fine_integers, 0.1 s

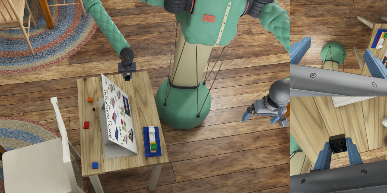R 340 -508 123, 0 0 -100, 12 -99 0, 30. L 837 76 524, 0 0 -100, 0 -100 0, 110. Base. Camera 1369 -427 1467, -55 2 -84, -3 100 5
34043,-50779,12309,31341,1860,-59,3035,83683,7632,52414,-31388,-4,34,11000,0,0,0

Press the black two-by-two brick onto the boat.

39715,-47029,12609,31359,1822,-45,0,83743,7627,52335,-31385,-5,18,11000,-4,-1,-1
